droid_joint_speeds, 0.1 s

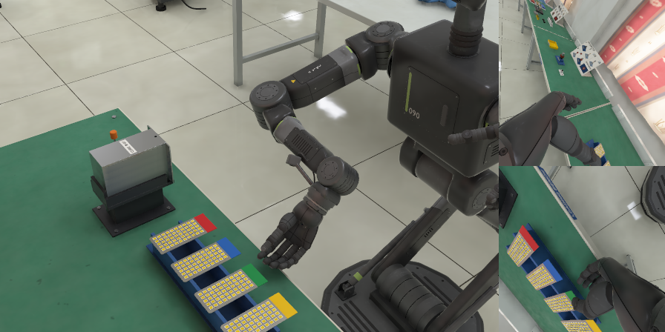R joints 76 12 -89 101 -155 87 68, 552 42 72, 96 25 -15, -8 -27 -96, 26, tips 15 26 124, 21 67 125, 4 68 126, -12 68 122, -28 70 109. L joints 30 107 30 143 -96 92 -17, 354 328 412, 87 -31 -39, -21 -94 28, 96, tips 15 12 123, 21 -106 124, 4 -106 125, -13 -107 122, -28 -104 102. Torso joints 234. Base. Camera 1014 759 963, -40 -68 -61, -86 51 0

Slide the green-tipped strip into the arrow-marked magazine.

[-0.03, -0.18, -0.03, -0.25, -0.03, -0.08, 0.00, 0.73, 0.000, 0.000, 0.000, 0.000, 0.000, 0.000, 0.000, 0.000, 0.000, 0.000, 0.000, 0.000, 0.000, 0.000, 0.000, -0.01, 0.02, 0.01, 0.00, 0.01, -0.01, 0.01, 0.00, 0.000, 0.000, 0.000, 0.000, 0.000, 0.000, 0.000, 0.000, 0.000, 0.000, 0.000, 0.000, 0.000, 0.000, 0.000, 0.000, 0.000, 0.000, 0.00]
